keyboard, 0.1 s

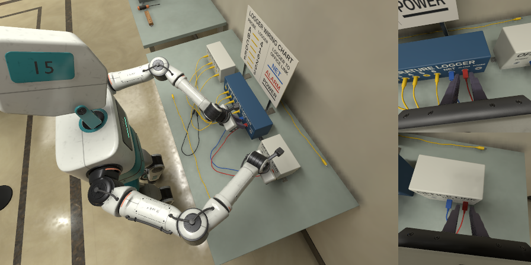R 262 893 266, 40 91 14, 33 0 -94, 29. L 163 895 526, 58 78 21, 34 0 -94, 29. Base. Camera 973, -6 88 47, 100 7 0

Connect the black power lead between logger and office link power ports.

R> a21 r9 w5 e2 j1 L> a17 r11 w9 j1
